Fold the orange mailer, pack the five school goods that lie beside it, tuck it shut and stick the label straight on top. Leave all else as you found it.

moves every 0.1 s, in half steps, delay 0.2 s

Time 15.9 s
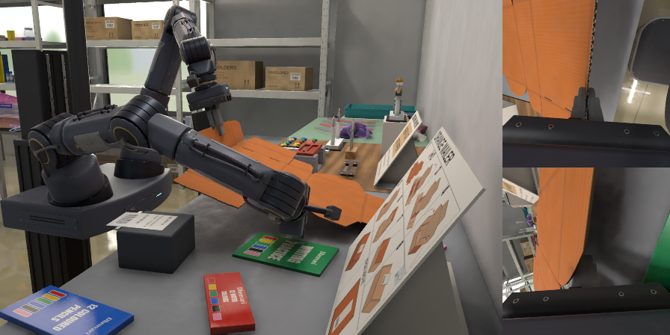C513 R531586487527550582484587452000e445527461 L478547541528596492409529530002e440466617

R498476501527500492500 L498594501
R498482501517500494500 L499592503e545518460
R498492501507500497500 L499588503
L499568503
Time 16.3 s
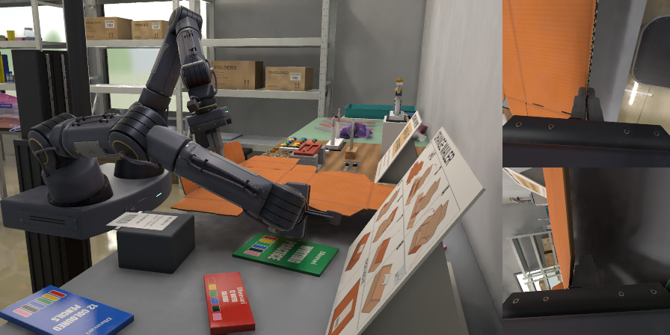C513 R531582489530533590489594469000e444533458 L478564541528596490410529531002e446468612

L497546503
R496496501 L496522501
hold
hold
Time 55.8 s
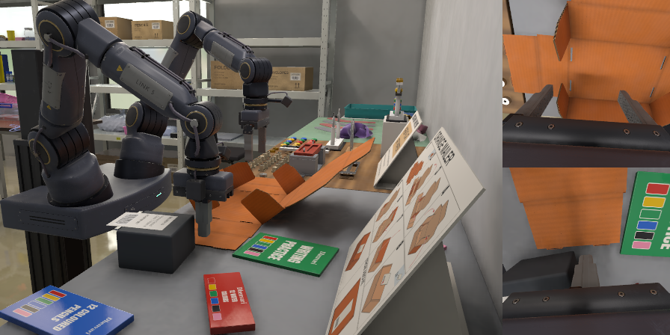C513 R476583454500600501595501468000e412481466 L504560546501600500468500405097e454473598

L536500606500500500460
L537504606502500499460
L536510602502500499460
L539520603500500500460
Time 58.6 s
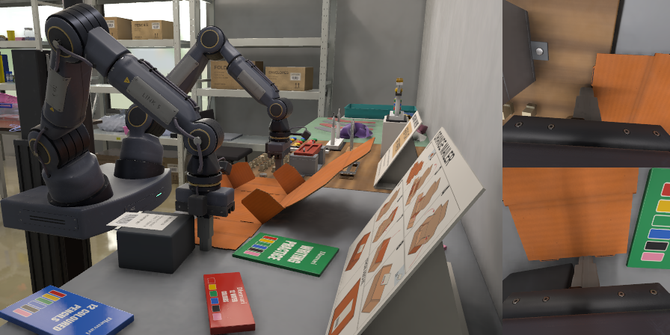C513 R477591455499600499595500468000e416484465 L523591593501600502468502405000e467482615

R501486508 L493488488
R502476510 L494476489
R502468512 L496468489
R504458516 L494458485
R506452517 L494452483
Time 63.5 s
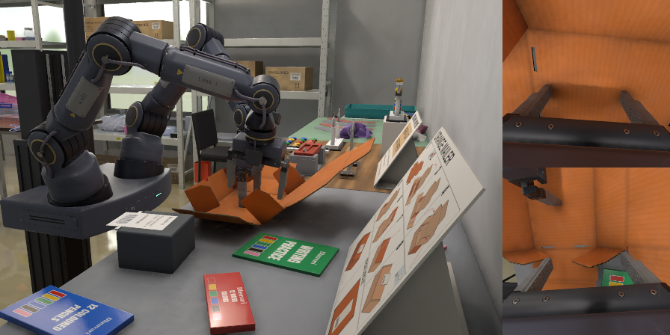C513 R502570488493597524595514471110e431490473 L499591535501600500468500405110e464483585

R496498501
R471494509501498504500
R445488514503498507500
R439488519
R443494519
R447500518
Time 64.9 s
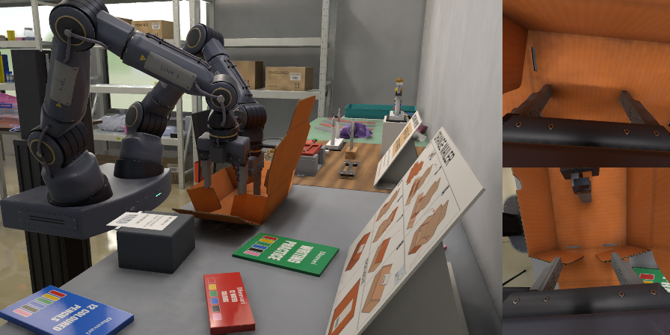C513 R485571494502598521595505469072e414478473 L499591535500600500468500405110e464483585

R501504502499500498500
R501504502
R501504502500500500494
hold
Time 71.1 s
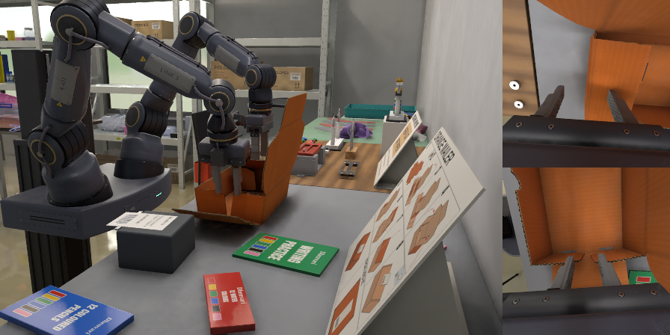C513 R486573496506598519595500468038e415478474 L506567554501600501468501405069e455473604

L506552500489500472500
L512556508490500467500
L512560515493500469500
L511548511491500469480
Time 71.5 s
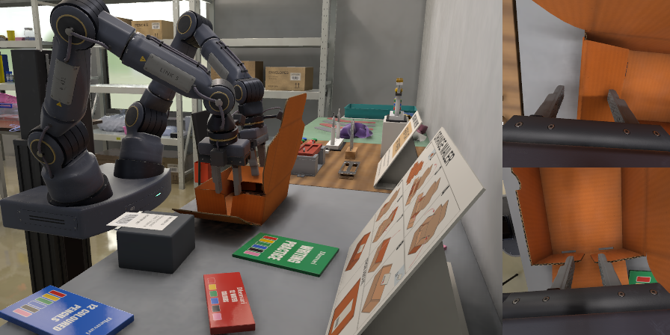C513 R486573496507598519595500468037e415478474 L506576551518598494468500405070e454472602

L508532505491500469500
L504518500493500477500
hold
hold
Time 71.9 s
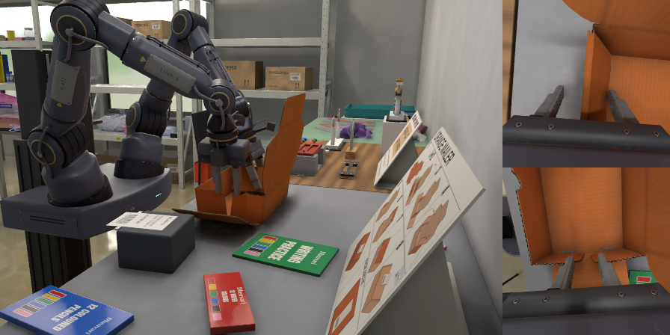C513 R486573496506598519595500468037e415478474 L508585553538592487468500405070e451471596

L500498504500500500500
L500498504500500500460
L500498504500500500460
L500498504502500499464
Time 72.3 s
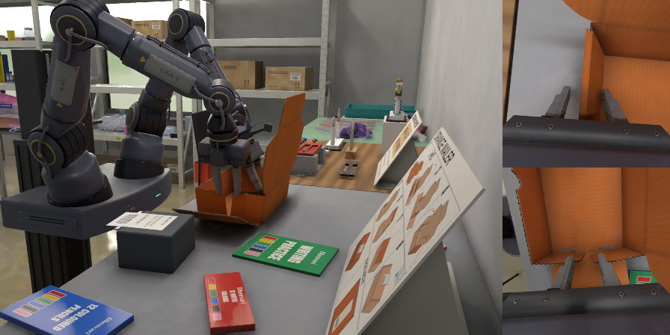C513 R486573496506598519595500468038e415478474 L508586552540591486468500405043e449471592

hold
hold
hold
hold
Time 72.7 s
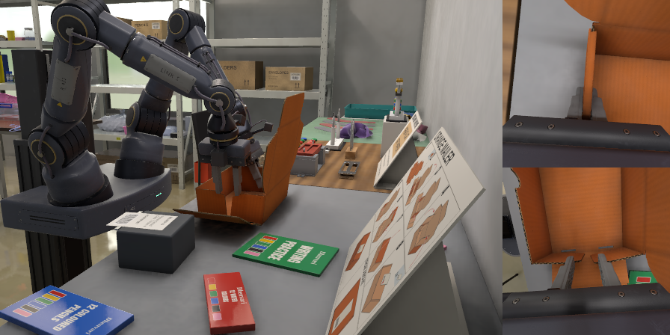C513 R486573496506598519595500468037e415478474 L509586554540591487468500405009e449471593

hold
L499500498500500500508
L500502500
L501506502
L500512500
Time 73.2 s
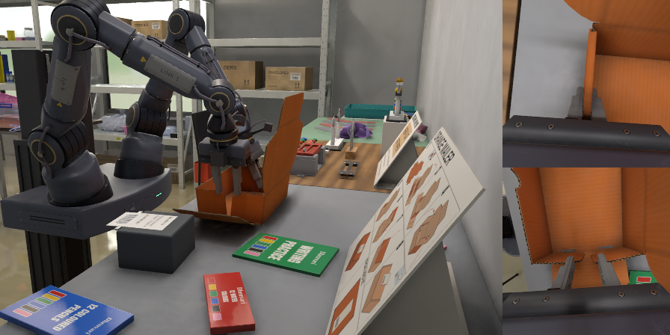C513 R486573496506598519595500468037e415478474 L509586554540591487468500405009e449471593

L500520500
L500526500
L500526500
L499528503
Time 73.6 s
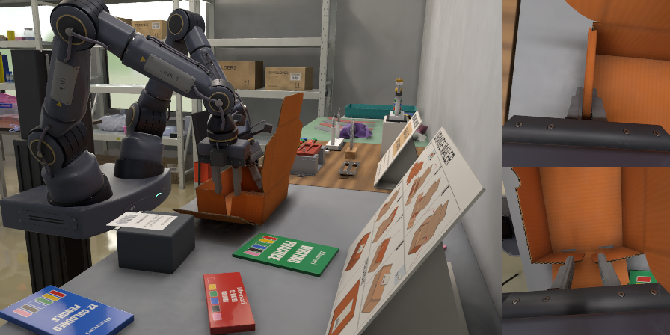C513 R486573496507598519595500467038e415478474 L509587553541590487468500405009e449471591

L499534503
L501536502
L501534502
hold
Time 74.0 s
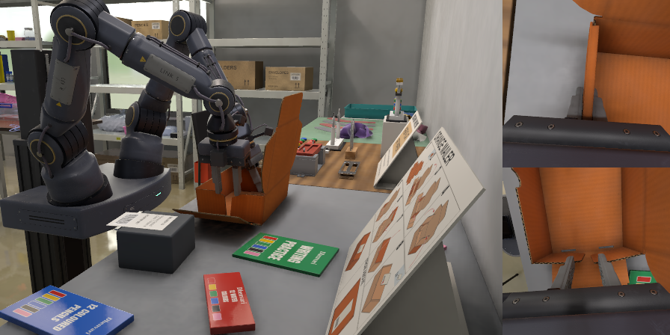C513 R486573496507598519595500468037e415478474 L509589553539591487468500405010e451472591

L503532501
hold
hold
hold
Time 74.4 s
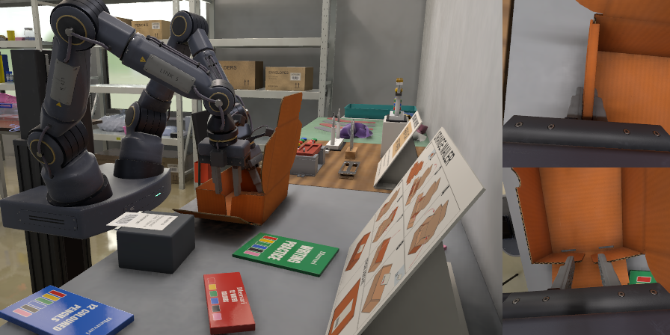C513 R486573496507598519595500468037e415478474 L508590554538592488468500405009e452473591

R497468499498504501533 L503518501498502494490
R498436494497510503500 L503506501
R493440481495520504500 L503504501
R487470466491530505500
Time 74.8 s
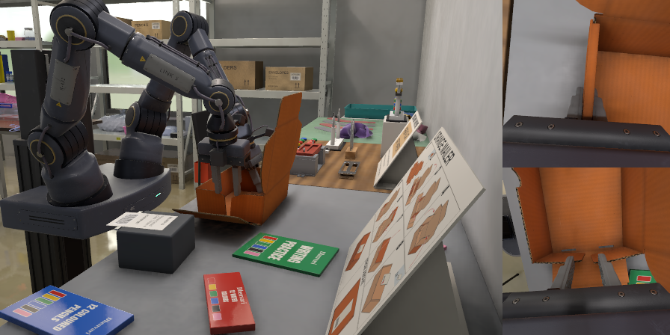C513 R486572495506598518594500466038e414477474 L508590554538592487468500405009e452473592

R485486459489536506500 L503504501
R485490459490536508500
R484488457490536508500
R486490456489536506500
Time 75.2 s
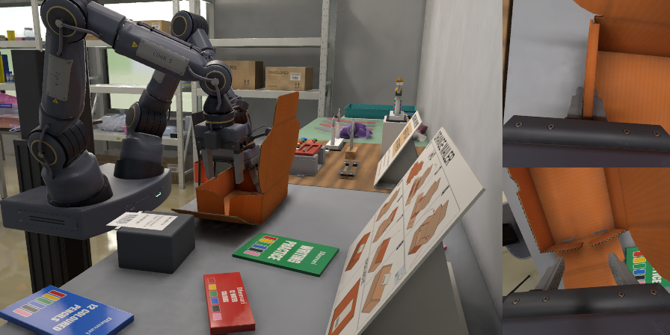C513 R484563489506599512586501449070e409474477 L508589553538592487468500405009e451472592

R484490457489536506500
R485492459492534507500
R486494458494536507500
R489498459495536504500
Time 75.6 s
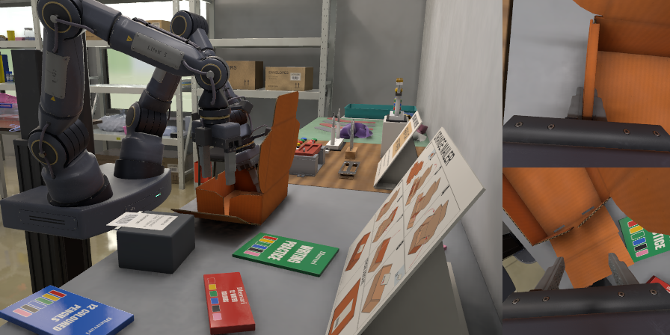C513 R481561480503600504569501428070e407472478 L508589553538591487468500405009e451472592

R489502459496536501500
R491504459498538501500
R492506460500538500500
R492506460500536500500
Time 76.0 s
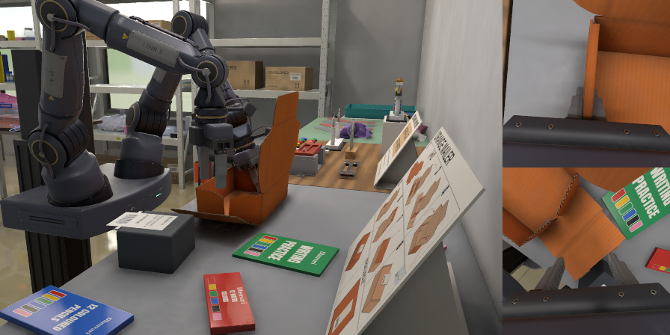C513 R479561471500600500548500412070e406472478 L508589553538591487467500405009e451472592

R492506460500536500500
R492506460500536500500
R492506460500538500500
R492506460500538500500
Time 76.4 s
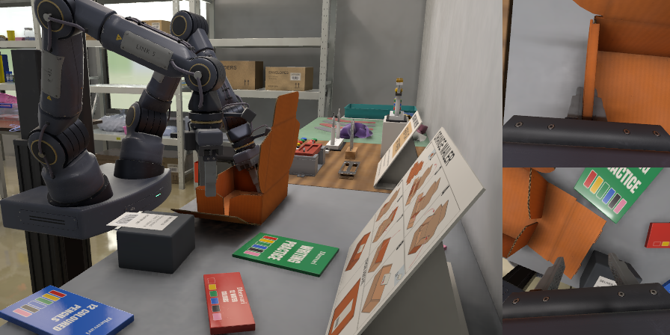C513 R477562462500600500522500402070e406473477 L508589553538591487467500405009e451472592

R494506462498536501500
R493506460498536501500
R492506460500536500500
R490512461499536498500
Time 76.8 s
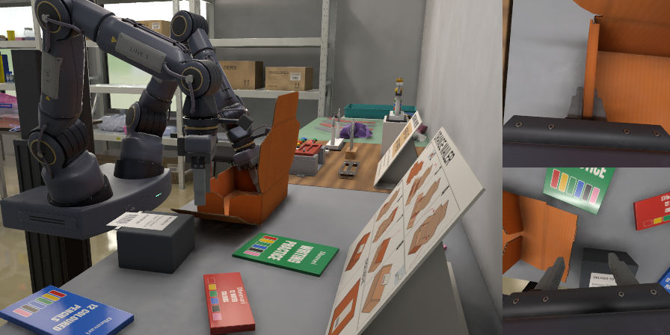C513 R476564453500600500495500400070e407474476 L508589553538591487467500405009e451472592

R494544472499528498500
R497578486500516500500
R498602494
R498596501
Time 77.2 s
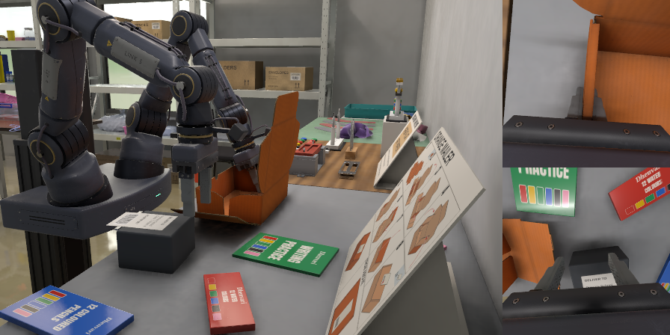C513 R474568446500600500471500404070e409475474 L508589553538591487467500405009e451472591

R500562513
R507522523
R507482523
R505458519
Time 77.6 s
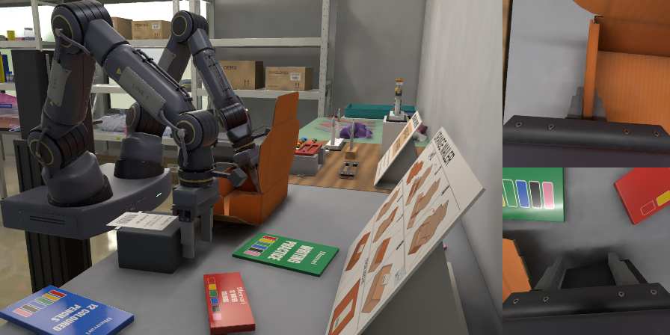C513 R474587445500600501468500405070e417481470 L508589553538592487467500405009e451472592

R506442521
R509436531
R510428550
R511422570
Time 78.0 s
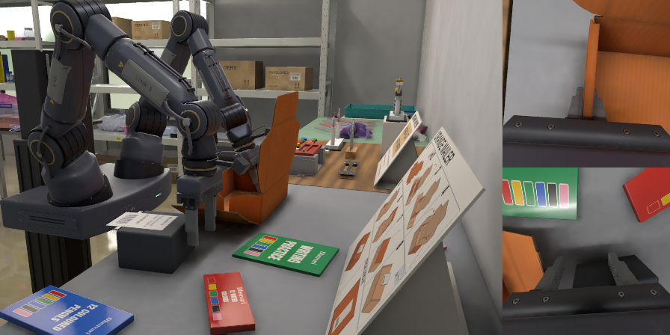C513 R476580450500600500468500405070e415478473 L508589553538591487467500405009e451472592

R513428581
R514438582
R513456585
R514472589
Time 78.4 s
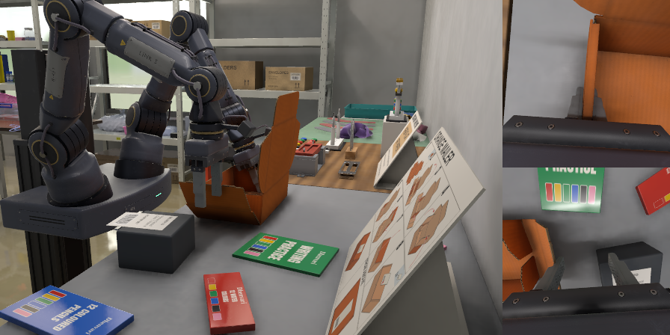C513 R479565463500600500468500405070e410473479 L508589553538591487467500405009e451472592

R514492582
R514504578
R514518572
R517526568
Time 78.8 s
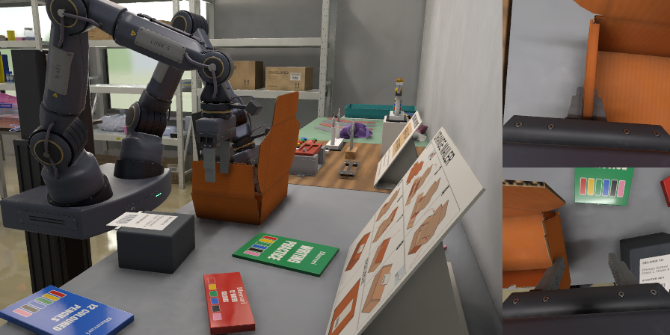C513 R482559480500600500468500405070e409470485 L508589553538591487467500406009e451472592

R517534558
R515542550499500498500
R511548536496500491500
R510548520496500482500
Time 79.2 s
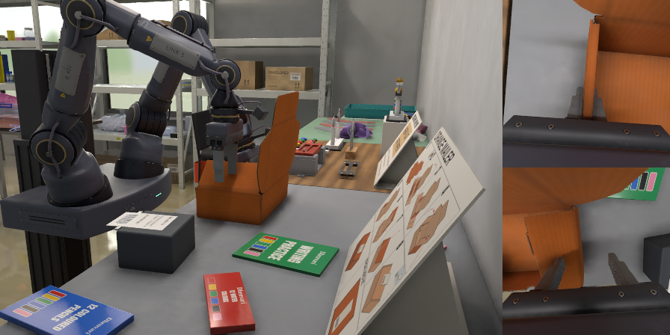C513 R486564493500600500468500405069e415471489 L508589553538591487467500406009e451472592

R508550504492500473500
R505552492491500469500
R503548484490500467500
R502546482488500468480
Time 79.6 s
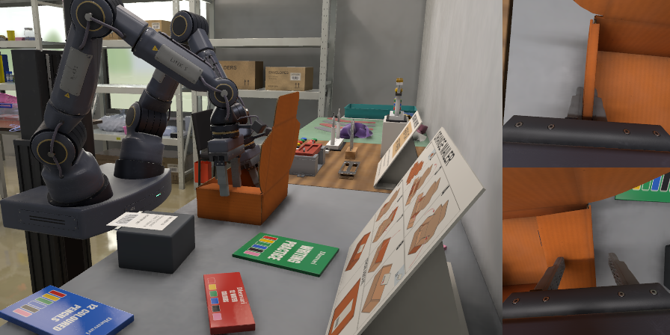C513 R488574498512599496468500405070e417472492 L508589554538592487468500405009e452472592

R502540489489500470500
R503528497491498476500
R502512499494498485500
hold
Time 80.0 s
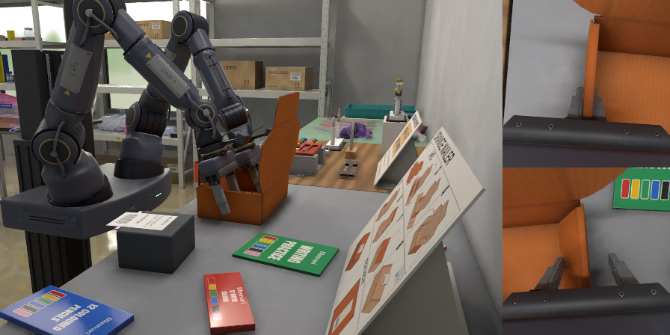C513 R489584495534593489468500405070e417470497 L508589554538592487468500405009e452472592

hold
R499500498500502500460 L503504501500500494500
R499500498500502500460
R496500495498502501464
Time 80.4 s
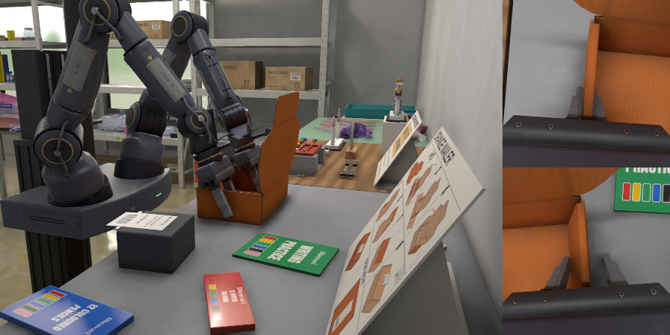C513 R489585495540591487469500405050e418470501 L508589554538592487468500405009e452472592

hold
hold
hold
hold
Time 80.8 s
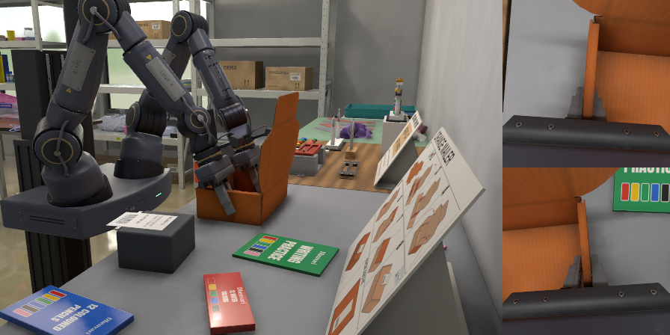C513 R489585495540591487468501405012e418470501 L508590553538592487468500405009e452472591

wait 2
R499504503500500500508
R499506503
R499512503
R499516503
R499522503
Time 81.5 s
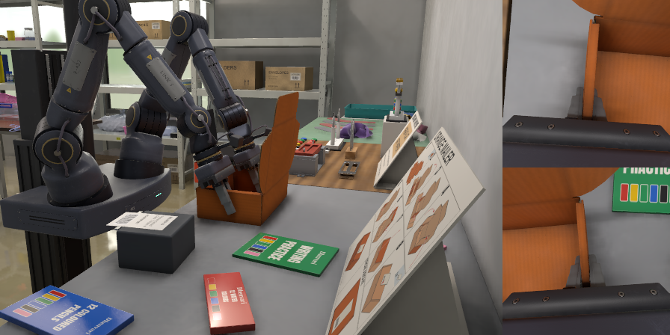C513 R489585495540591486468500405009e418470502 L508590553538592487468500405009e452472591

R499528503
R499532503
R499532503
R499530503
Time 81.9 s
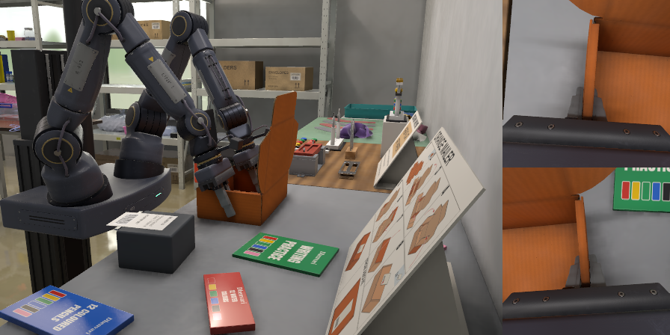C513 R489587495540590486468500405010e420471503 L508589553538592487468500405009e452472591

R499532503500500500508
R501532502
hold
hold
